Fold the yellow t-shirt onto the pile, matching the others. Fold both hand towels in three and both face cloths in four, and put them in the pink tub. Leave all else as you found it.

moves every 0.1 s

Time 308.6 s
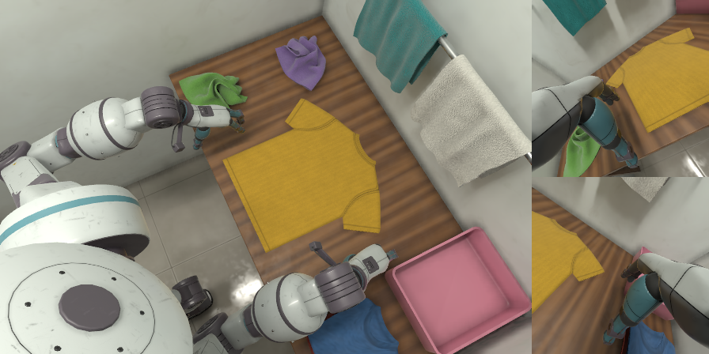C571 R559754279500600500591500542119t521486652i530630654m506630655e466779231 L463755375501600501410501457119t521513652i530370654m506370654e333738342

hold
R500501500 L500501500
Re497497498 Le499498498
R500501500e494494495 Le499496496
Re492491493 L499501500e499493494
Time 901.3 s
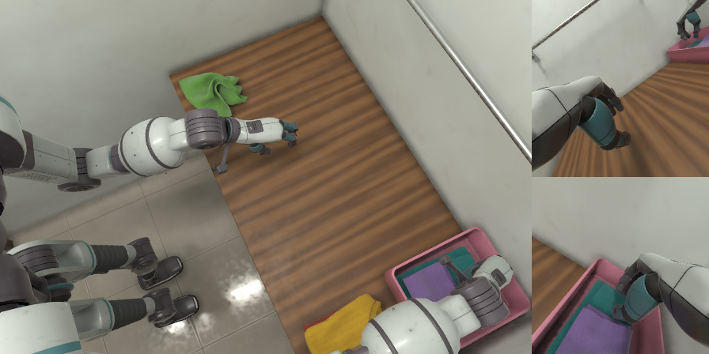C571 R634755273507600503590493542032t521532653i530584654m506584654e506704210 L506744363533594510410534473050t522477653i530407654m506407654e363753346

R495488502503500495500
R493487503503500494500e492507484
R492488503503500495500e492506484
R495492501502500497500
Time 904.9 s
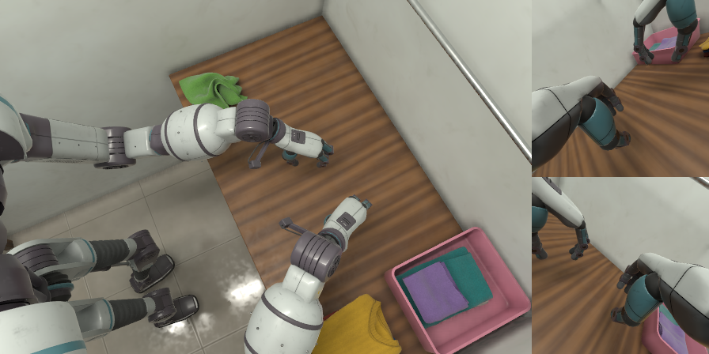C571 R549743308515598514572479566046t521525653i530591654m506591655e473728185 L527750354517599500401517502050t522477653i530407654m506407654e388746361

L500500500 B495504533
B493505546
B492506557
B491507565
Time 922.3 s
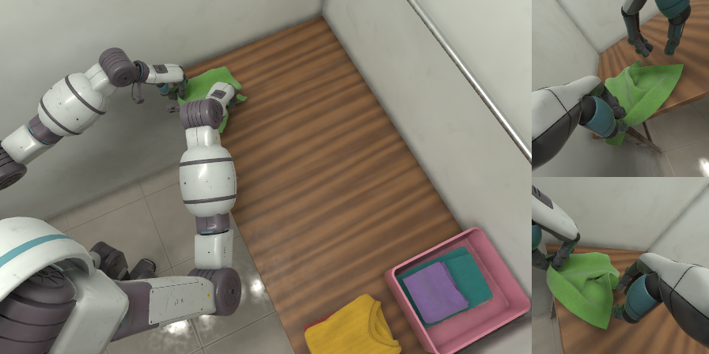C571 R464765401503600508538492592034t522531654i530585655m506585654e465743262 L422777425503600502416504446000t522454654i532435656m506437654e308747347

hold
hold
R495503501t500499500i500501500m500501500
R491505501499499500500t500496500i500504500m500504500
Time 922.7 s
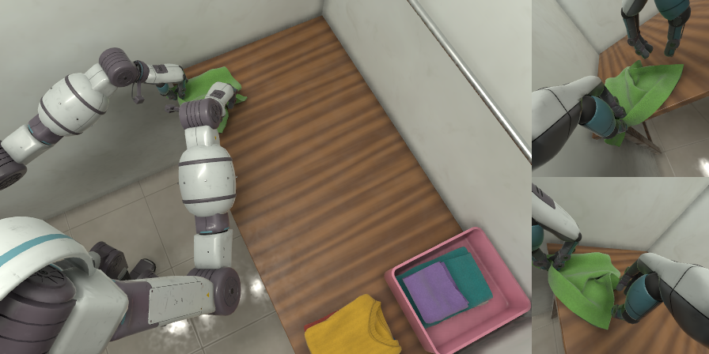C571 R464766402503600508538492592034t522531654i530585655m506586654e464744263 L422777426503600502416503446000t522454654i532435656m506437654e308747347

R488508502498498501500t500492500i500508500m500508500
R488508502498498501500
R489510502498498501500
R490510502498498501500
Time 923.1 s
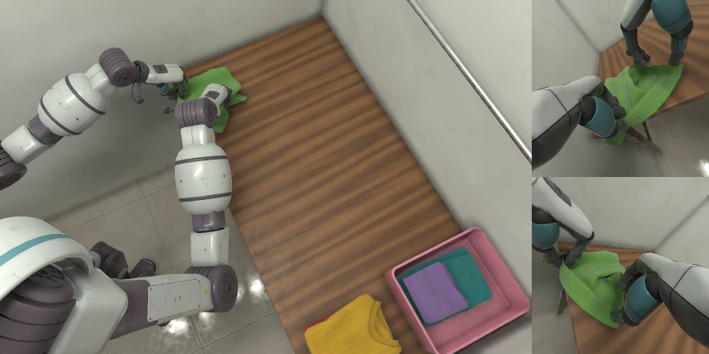C571 R458770402501600505535495593050t522523654i530593655m506593654e462744264 L422777426503600502416503446000t522454654i532435656m506437654e308747347

R492511502498498501500
R493512502498498501500
R495512501
R496512501
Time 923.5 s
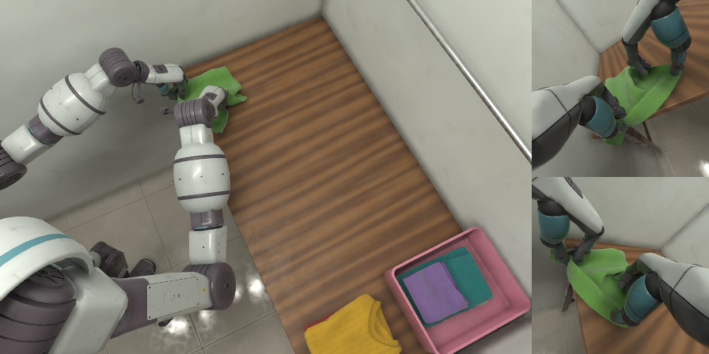C571 R456775403500600502533498594050t522523654i530593655m506594654e461745265 L422777426503600502416503446000t522454654i532435656m506437654e308747347

R497512500
R498512500
R499509500
R499506500
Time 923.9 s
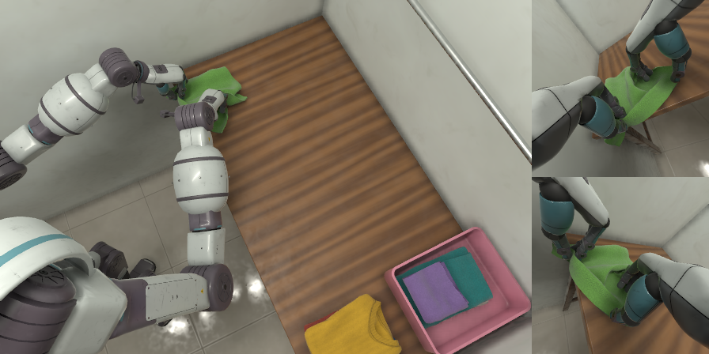C571 R455779403500600503533498594050t521523654i530593655m506593654e460746264 L422777425503600502416503446000t522454654i532435656m506437654e308747347

R500504500
R500504500
hold
hold
R499504499t500504500i500498500m500499501
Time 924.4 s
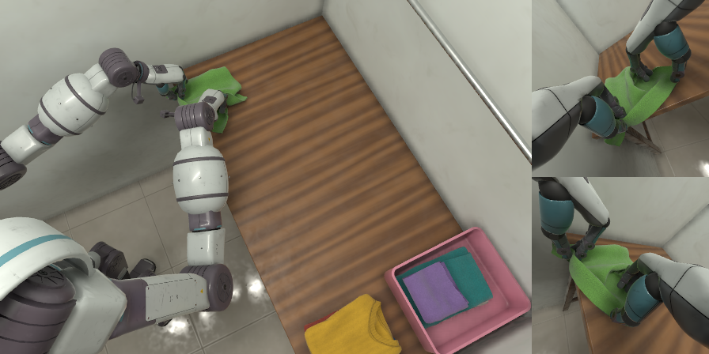C571 R455779403500600502533498594050t521523653i530593655m506593654e459745264 L422777425503600502416503446000t522454654i532435656m506437654e308747347

R499504498t500508500i500495500m500496500
R499503497m500495500e502499496
R499504497i500495500m500495500e503499496
R500504498t501506500i500495500m500495500
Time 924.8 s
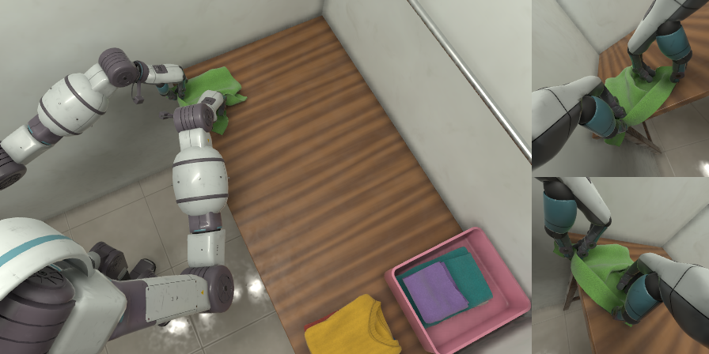C571 R454779402500600502533498594039t520529654i530588655m506588654e460745264 L422777425503600502416504446000t522454654i532435656m506437654e308746347

R500504497t501505500i500495500m500495500
R500504497501500499500t501505500i500495500m500495500
R499504497t501506500i500495500m500495500
R499504497i500495500m500495500
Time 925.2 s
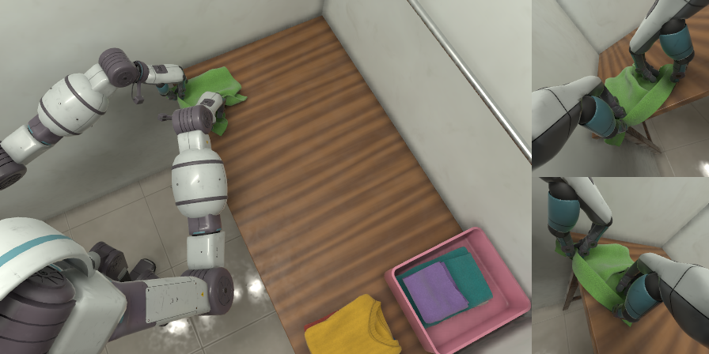C571 R454779401501600503533497594030t521533654i530583655m506583654e460745262 L422777425503600502416503446000t522454654i532435656m506437654e308747347

R500504497t501505500i500495500m500495500
R500504497501500500500t501506500i500495500m500495500
R500504497t501506500i500494500m500495500
R499504497t500506500i500494500m500495500
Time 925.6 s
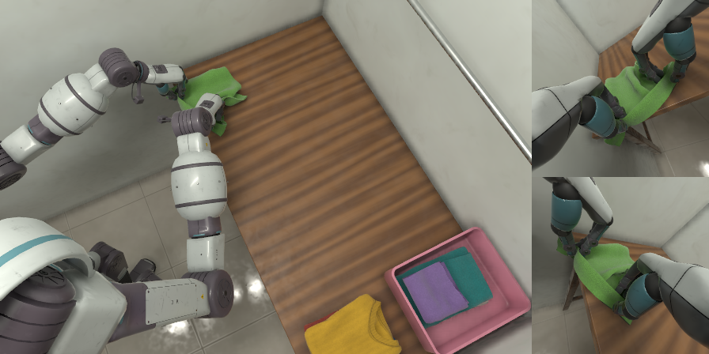C571 R454779399501600504533496594017t521539654i530576655m506576654e460746261 L422777425503600502416504446000t522454654i532435656m506437654e308747347

R499504497501500500500t500507499i500494500m500495500
R499504497t500507499i500494499m500495500
R500504497t501507499i500494499m500495500
R500504497t501505500i500494500m500495500
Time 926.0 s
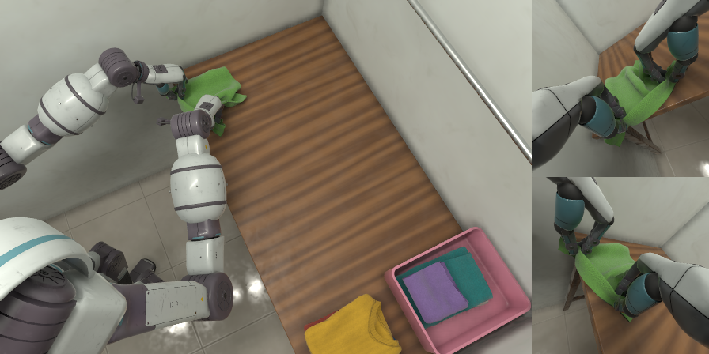C571 R453779398501600504533496594005t521545653i530570655m506570654e460746259 L422777425503600502416503446000t522454654i532435656m506437654e308747347

R500504497t501505500m500495500
R500504497t501505500i500494500m500495500
Rt500506500i500498499m500494500
Rt500502499m500494499
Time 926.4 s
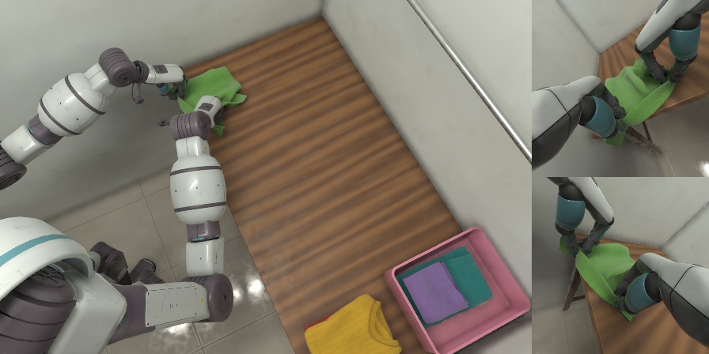C571 R453779398501600505533495594002t521546654i530569656m505568656e460746258 L422777425503600502416503446000t522454654i532435656m506437654e308747347

R500505498t501510497i499489497m500496498
Rt503522492i499480494m501492496
Rt504533487i499474490m501489494
Rt505536485i499474489m501488494
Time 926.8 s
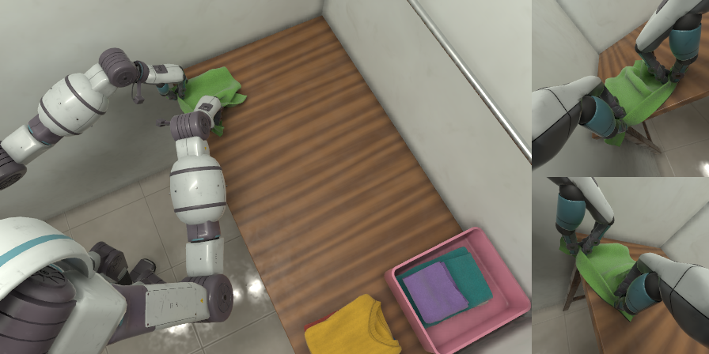C571 R453779398501600505533495594000t520546654i529567656m505566655e460746258 L422777425503600502416503446000t522454654i532435656m506437654e308747347

hold
hold
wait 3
R503493500500501500500 L501494501500499500500
R506482502500502500500 L503488502501499499500
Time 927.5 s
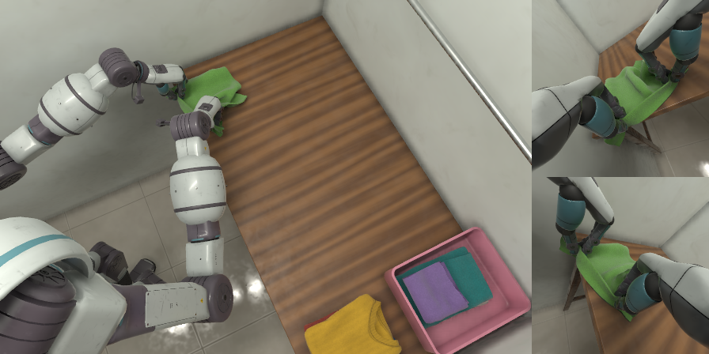C571 R453778397501600505533495594000t520546654i528567656m505566655e460746258 L422777425503600502416503445000t522454654i532435656m506437654e308747347

R508476504500502499500 L505481503501499499500
R508477504500502499500 L504480503501498499500
R508479503i500474489 L504479503501498499500
R508478503501501500500 L505478502501498499500
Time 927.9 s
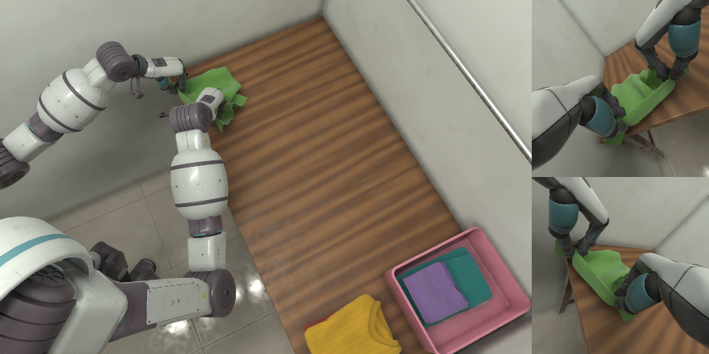C571 R456768399502600505536494593000t520546654i529566656m505566655e462745262 L424768426505600504418506443000t522454654i532435656m506437654e310746348

R509477504502501499500 L506477503501498498500
R510477505502501499500t504536484m502489494 L506478503501498498500
R511477505502500499500 L507477504502498498500
R512476506503500499500 L509476504502498497500
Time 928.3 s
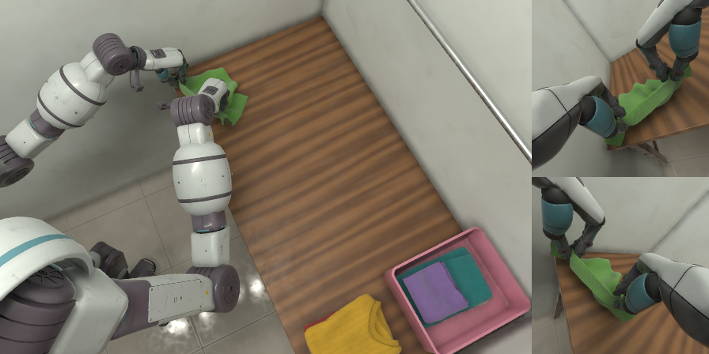C571 R460758401503600509537491593000t522546654i531566656m506565655e464743264 L427758428508600506420510441000t522454654i532435656m506437655e313746351

R513476506504500499500 L510475504502498497500
R514475506504500498500 L510475504503497497500
R514475506504500498500e513493505 L511475505503497496500
R514475507504500498500 L511475505503497496500
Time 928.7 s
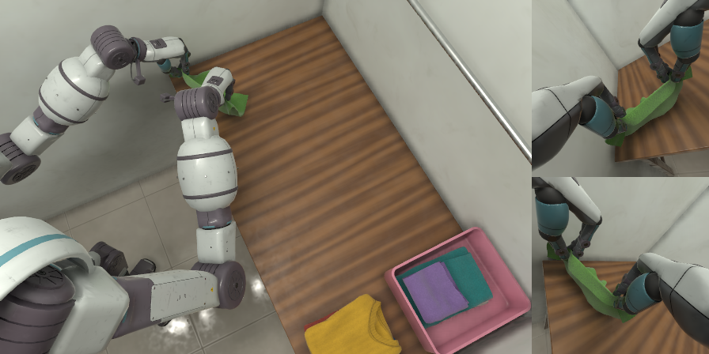C571 R466748404505599514537485592000t522546654i531566656m506565655e468741267 L432748430512599510423516438000t522454654i532435656m506437655e318745352

R515476507505499498500 L512475505503497496500
R516477508505499498500 L512476506504497496500
R516477508505498498500 L512478506504498496500
R517477508504498498500 L513478506503498497500
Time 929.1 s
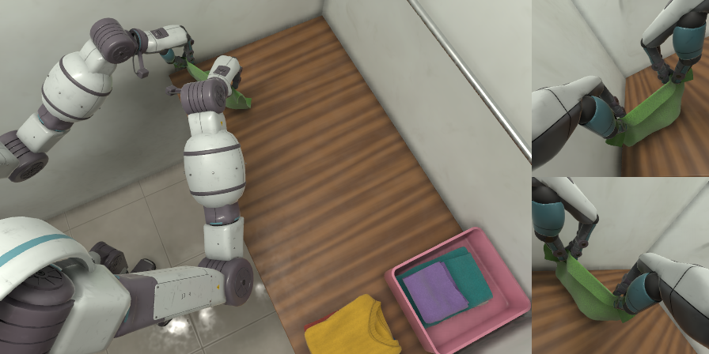C571 R472737408508597521535477591000t522546654i531566656m506565655e473738269 L437737432517597515426523436000t522454654i532435656m506437655e324744354

R517479508504498499500 L513479506503498497500e508493512
R517480509504498499500 L513480506503498497500e501490519
R517481509504498499500 L513481507503498497500e503491516
R517483509504498499500 L513482507502498497500e510495509
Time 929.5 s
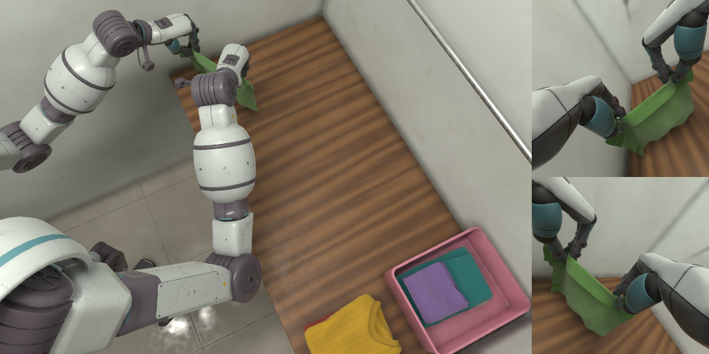C571 R479729412509596527532472591000t522547654i531566656m506565655e478735271 L443728435521596520429529435000t522454654i532435656m506437655e327741360

R518483509504497499500 L514483506502498497500e513496507
R518484508504497499500 L514484506503497497500e507493513
R517485508504498499500 L513485507503498497500e501489519
R517485509503498499500 L512485508503498498500e503490516
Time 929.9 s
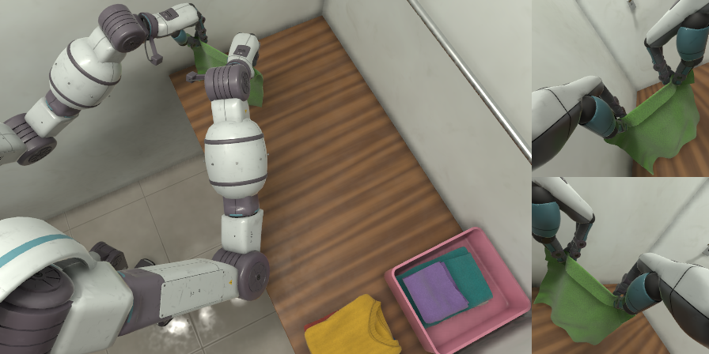C571 R486721416509594532528466590000t522547654i531566656m506565655e482731273 L449721438524594524433534434000t522454654i532435656m506437655e330738365

R517486510503498499500 L512486508502498498500
R517487509503498499500 L513488506502498498500
R512492505 L509492504
L503497502501500499500
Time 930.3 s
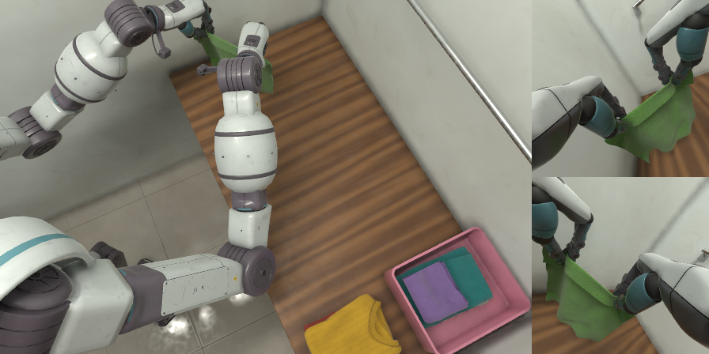C571 R492716419509593536526463589000t522547654i532566656m506565655e486728275 L454716440526593527435537433000t522454654i532435656m506436655e335736368

hold
hold
hold
hold
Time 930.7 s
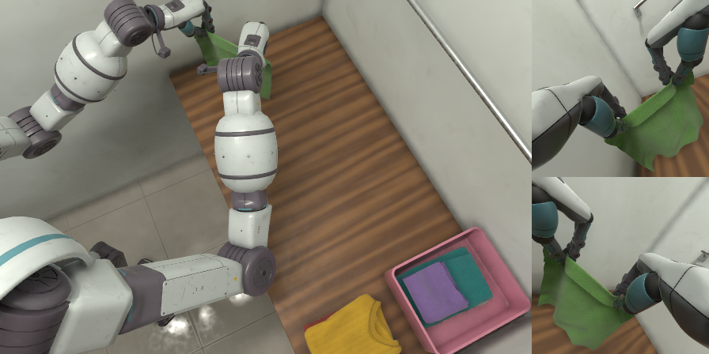C571 R492716419509593536526463589000t522547654i532566656m506565655e486728275 L454716441526593527436538434000t522454654i532435656m506436655e335736368

L499501500
hold
hold
hold
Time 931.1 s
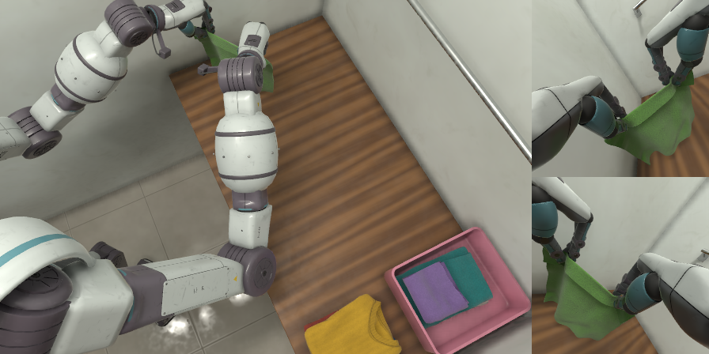C571 R492716419509593536526463589000t522547654i532566656m506565655e486728275 L454716441526593527436538434000t522454654i532435656m506436655e335736368

hold
hold
hold
hold
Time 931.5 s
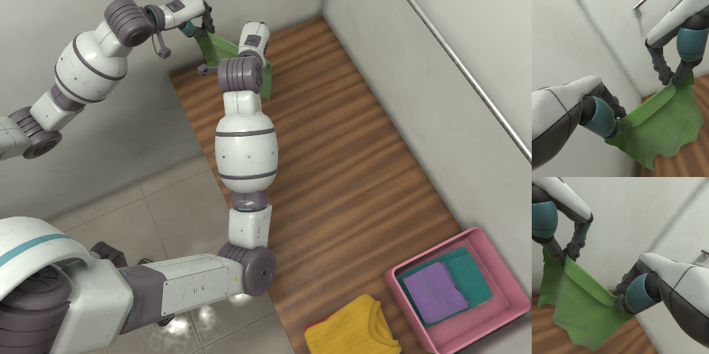C571 R492716419509593536526463589000t522547654i532566656m506565655e486728275 L454716441526593527436538434000t522454654i532435656m506436655e335736368

hold
hold
hold
hold
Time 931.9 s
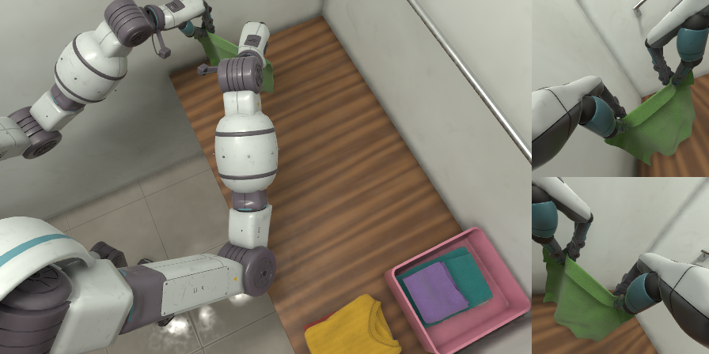C571 R492716419509593536526463589000t522547654i532566656m506565655e486728275 L454716441526593527436538434000t522454654i532435656m506436655e335736368

hold
hold
hold
hold
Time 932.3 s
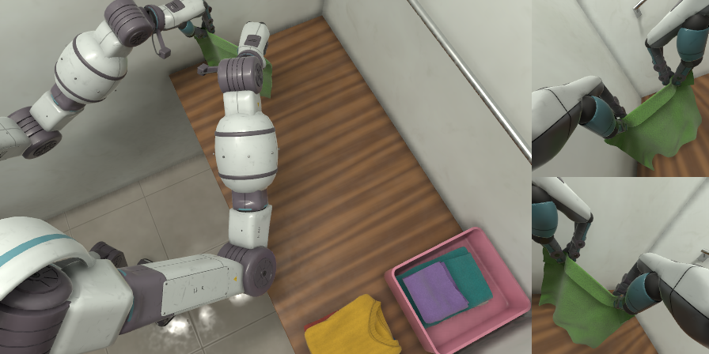C571 R492716419509593536526463589000t522547654i532566656m506565655e486728275 L454716441526593527436538434000t522454654i532435656m506436655e335736368

hold
hold
hold
hold
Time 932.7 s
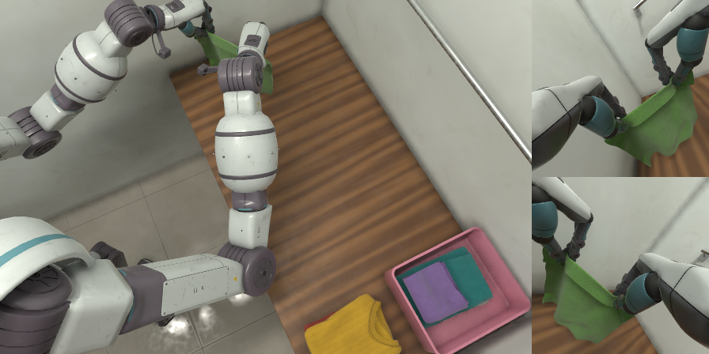C571 R492716419509593536526463589000t522547654i532566656m506565655e486728275 L454716441526593527436538434000t522454654i532435656m506436655e335736368

hold
hold
hold
hold
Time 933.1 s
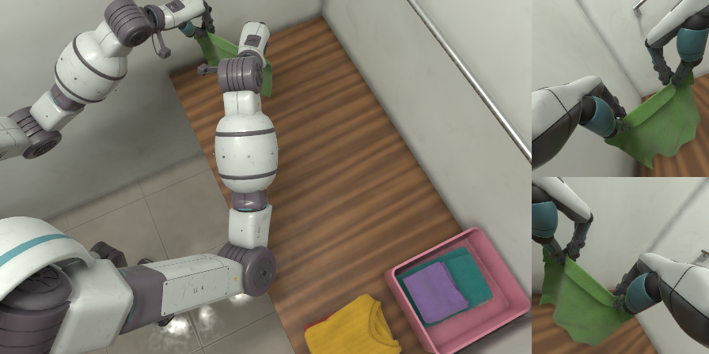C571 R492716419509593536526463589000t522547654i532566656m506565655e486728275 L454716441526593527436538434000t522454654i532435656m506436655e335736368

hold
hold
hold
hold
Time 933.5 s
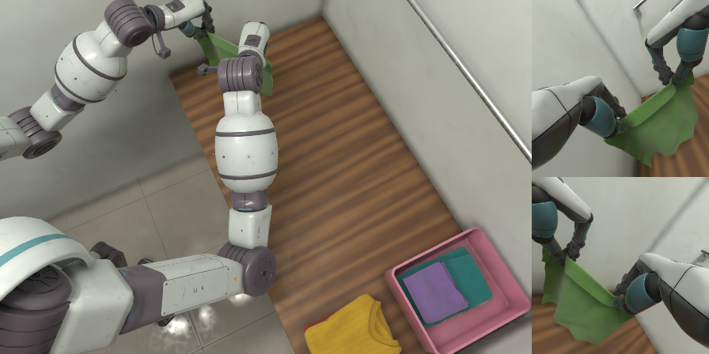C571 R492716419509593536526463589000t522547654i532566656m506565655e486728275 L454716441526593527436538434000t522454654i532435656m506437655e335736368

hold
hold
hold
hold
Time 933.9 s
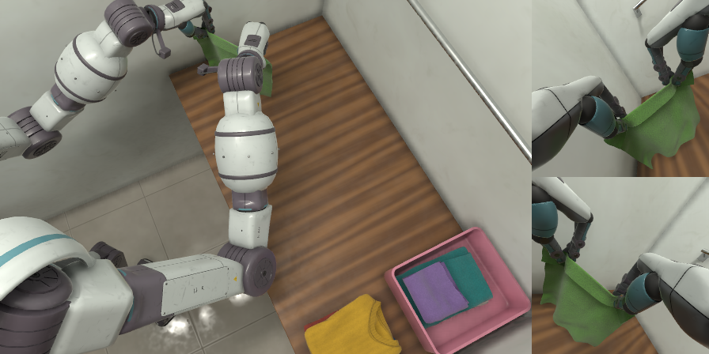C571 R492716419509593536526463589000t522547654i532566656m506565655e486728275 L454716441526593527436538434000t522454654i532435656m506437655e335736368

hold
hold
hold
hold
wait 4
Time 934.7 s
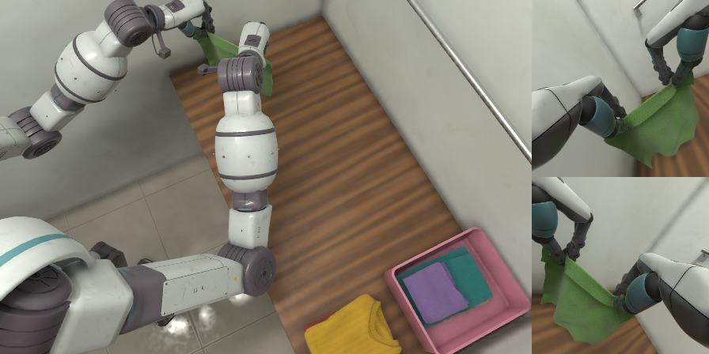C571 R492716419509593536526463589000t522547654i532566656m506565655e486728275 L454716441526593527436538434000t522454654i532435656m506436655e335736368

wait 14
B499500497
B497500489
B495499476
B491499461
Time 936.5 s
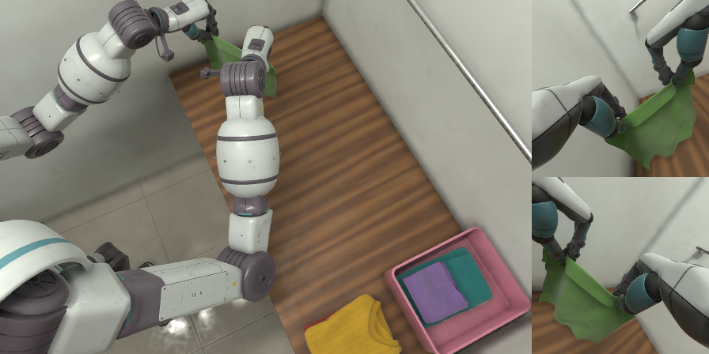C571 R496716415511593535528463589000t522547654i532566656m506565655e485728270 L459716437527593526433538436000t522454654i532435656m506437655e338736368

B488498449
B486498439
B484498431
Rt504536485 B482499425
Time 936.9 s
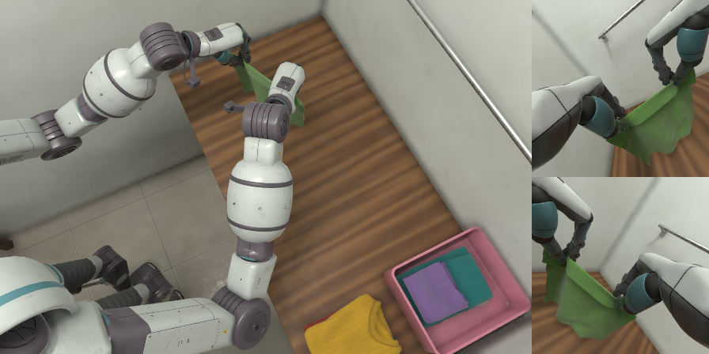C571 R514716389516593534541463583000t522547654i532566656m506565655e481728244 L481716417531593522425538446000t522454654i532435656m506437655e352736365

B482499423
B482498423
B483498426
B484498431
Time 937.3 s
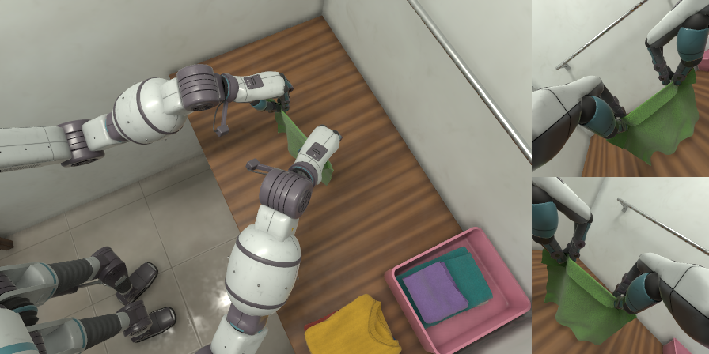C571 R533716345523593529558463572000t521547654i532566656m506566655e469728211 L507716380535593515415538464000t522454654i532435656m506437655e371736359

B486499440
B488499450
B491499462
B494499475
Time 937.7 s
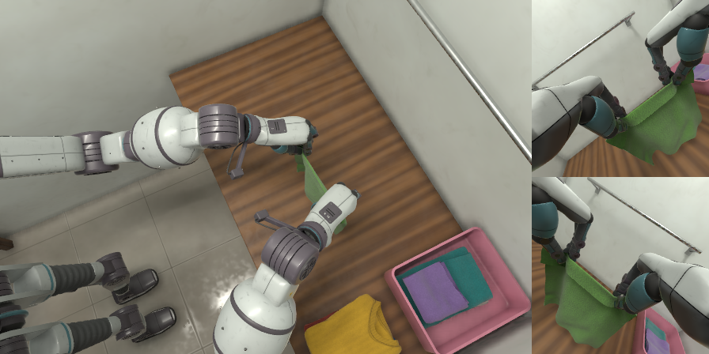C571 R541716308528593525570463561000t521547654i532566656m506566655e456728191 L521716347537593508410538480000t522454654i532435656m506437655e382736352

B498500488
hold
hold
hold
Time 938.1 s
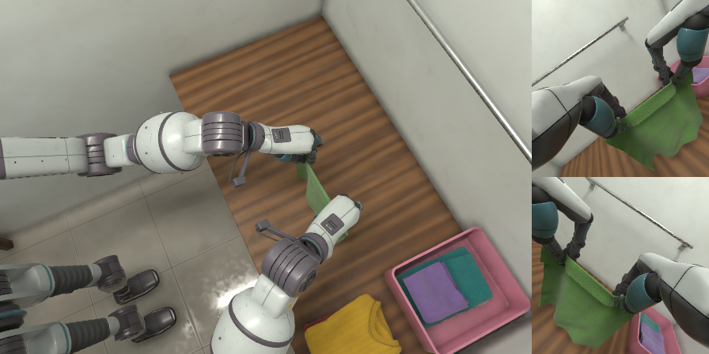C571 R542716304528593524572463559000t521547654i532566656m506566655e455728189 L523716343537593507409538482000t522454654i532435656m506437655e383736351

hold
hold
R500500500 L500500500
hold
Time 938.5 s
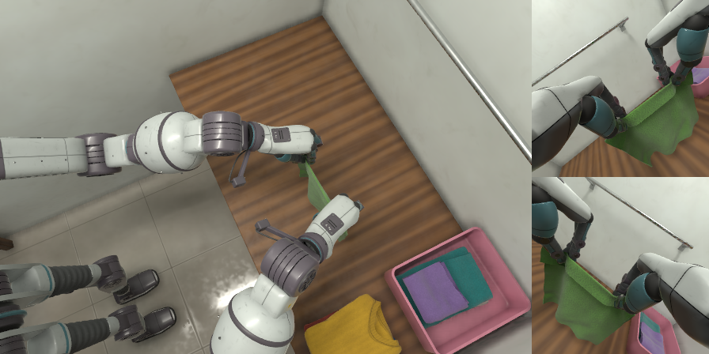C571 R542716304528593524572463559000t521547654i532566656m506566655e455728189 L523716343537593507409538482000t522454654i532435656m506437655e383736351

R500502500 L500502501
R499508499 L500509500500501501500
R497513499499499500500 L499515499500502502500
R496517498498499501500 L498517498500502503500
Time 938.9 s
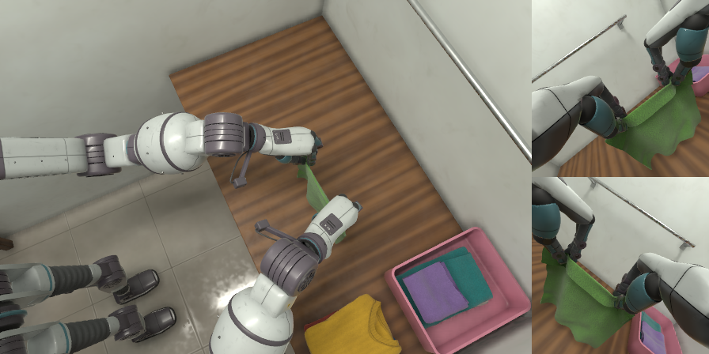C571 R541719304528593524571463560000t521547654i532566656m506566655e454729189 L523719343536593507409537483000t522454654i532435656m506437655e383736351

R495516498498499502500 L496516498499501503500
R492515497497500503500 L492516497499500504500
R490514496497500504500 L489515496499500505500
R489514495497500504500 L488514495499500505500
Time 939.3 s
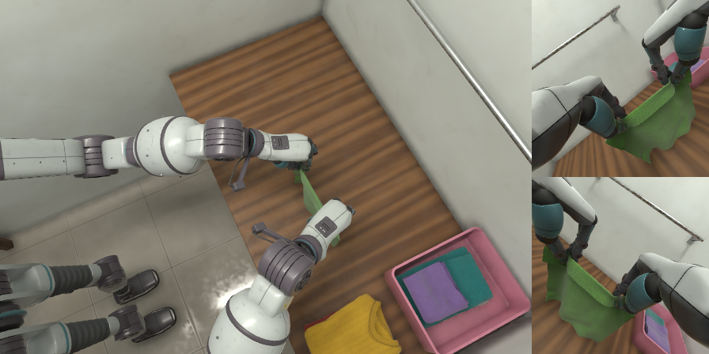C571 R538725303524595520572468561000t521547654i532566656m506566655e452730187 L520725341531595506407531483000t522454654i532435656m506437655e380738350

R488515494497500504500 L488514494499500505500
R487515494497500504500 L488515494499500505500
R487514494497500503500 L487515494499500504500
R487515493497500503500 L486515493499501504500
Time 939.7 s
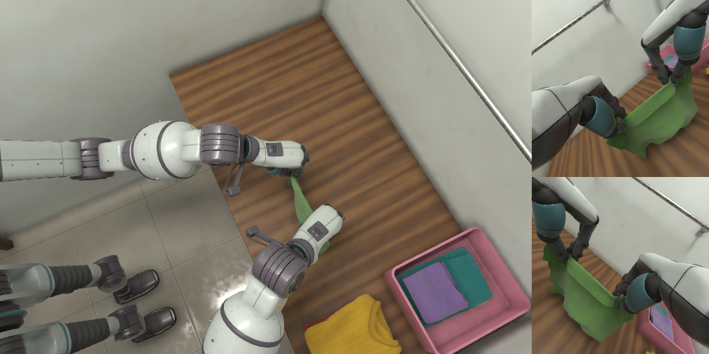C571 R533732300519597517574475562000t521547654i532566656m506566655e449731185 L515732339525597504405525482000t522454654i532435656m506437654e377740349

R486516493497500503500 L486515493500501504500
R486515493497500503500 L486515493500500504500
R486515493497500503500 L486515493499500504500
R486514493497500503500 L486514494499500504500
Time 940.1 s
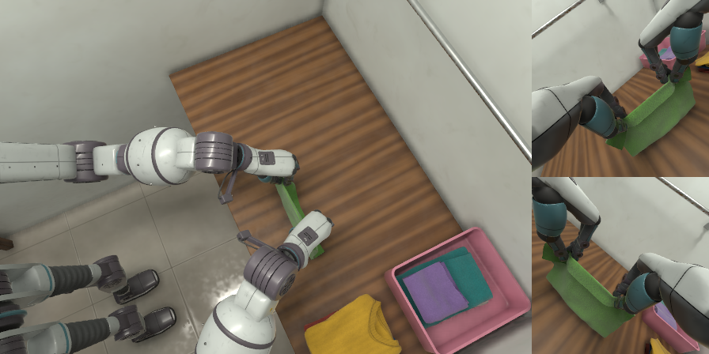C571 R527737298516598513575479563000t521547654i532566656m506566655e446733182 L509738336520598504404520483000t522454654i532435656m506437654e372742348

R486514493498500503500 L485514494499500504500
R486514493498500503500 L485515493500500504500
R485515493497500503500 L486514493500500504500
R486513494497500503500 L486513494499500504500
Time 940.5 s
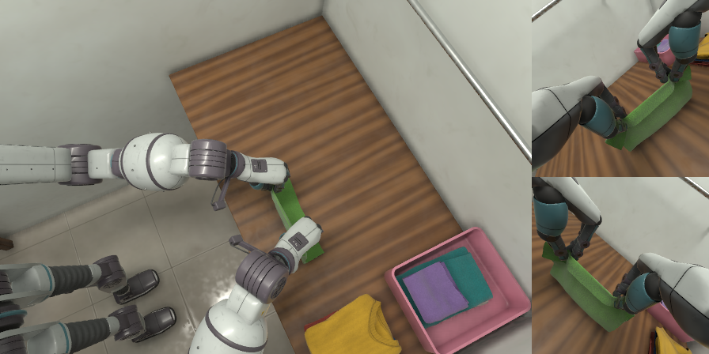C571 R520744294511599509576485564000t521547654i532566656m506566655e442734179 L502744333514599503403514482000t522454654i532435656m506437654e368744347

R487513494498500503500 L487512494499500504500
R487513494498500503500 L487512494500500503500
R487512494498500503500 L487512494500500503500
R488511494498500502500 L487511495499500503500
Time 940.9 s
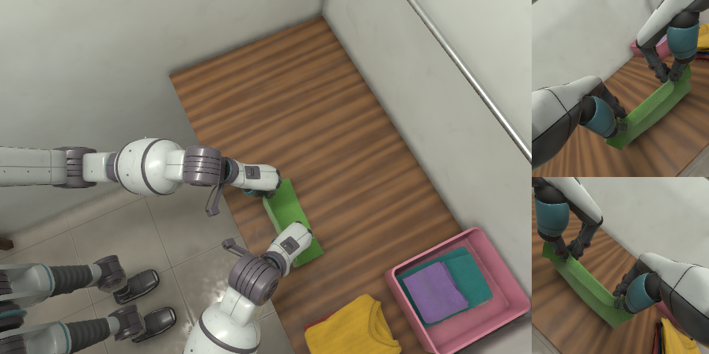C571 R514750292507600507576490564000t521547654i531566656m506566655e439736176 L496750330510600502402510482000t522454654i532435656m506437654e364746345

R488511494498499502500 L488510495499501503500
R488511494498499502500 L488511495500501503500
R490508494498500502500 L489510495500500503500
R494505496
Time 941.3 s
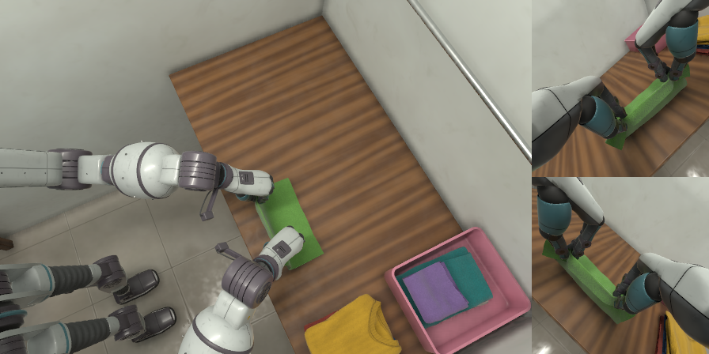C571 R510753290505600504576493565000t521547654i531566656m506566655e436736174 L492754328506600502402506483000t522454654i532435656m506437654e360747344

L498501499
hold
hold
hold
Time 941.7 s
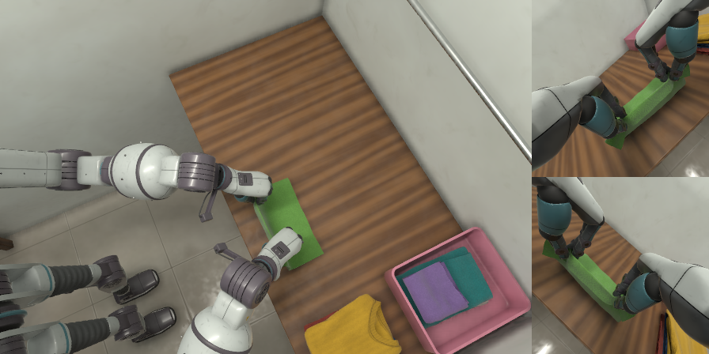C571 R509754289504600504576494564000t521547654i531566656m506566655e435736174 L491754327505600501402505482000t522454654i532435656m506437654e360747344

hold
hold
hold
hold
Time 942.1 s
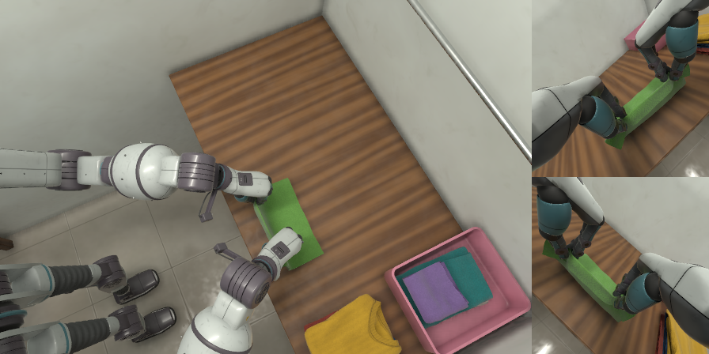C571 R509754289504600504576494564000t521547654i531566656m506566655e435736174 L491754327505600501402505482000t522454654i532435656m506437654e360747344

hold
hold
hold
hold
